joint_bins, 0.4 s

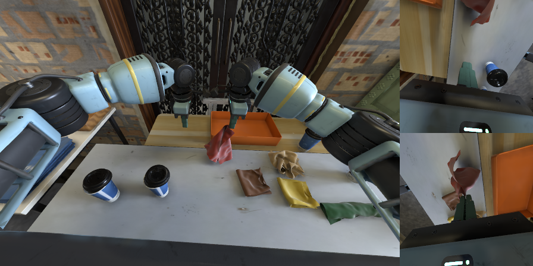R joints 103 18 -73 73 79 -102 -37, 575 -105 269, 0 1 -100, 100 0 0, 2. L joints 115 17 -94 71 95 -89 -36, 575 88 264, 0 0 -100, -100 1 0, 0. Torso joints 460. Base. Head 3 45. Camera 161 4 629, 71 4 -71, 5 -100 0

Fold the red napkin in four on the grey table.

128 128 128 128 128 128 128 10 128 128 128 128 128 128 128 0 128 128 128 128 128 128
